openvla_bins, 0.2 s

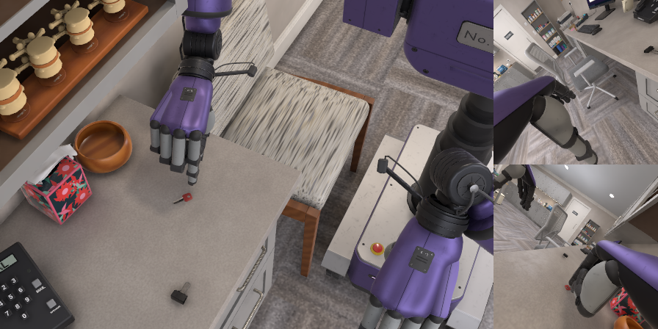R -139 28 1418, -9 90 43, -18 41 -89, 0, tips 37 78 140, 30 84 218, 11 76 130, -18 70 116, -39 68 104. L 277 294 1158, 0 59 81, 47 -71 52, 168, tips 26 19 216, 37 -182 218, 7 -183 219, -22 -184 213, -49 -181 180. Camera 1214, 0 -59 -81

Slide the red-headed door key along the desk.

123 140 123 128 128 128 0 128 128 128 128 128 128 128 128 128 128 128 128 128 128 128 128 128 128 128 128 128 255 128 128 128 128 128 128 128 128 128 128 128 128 128 128 128
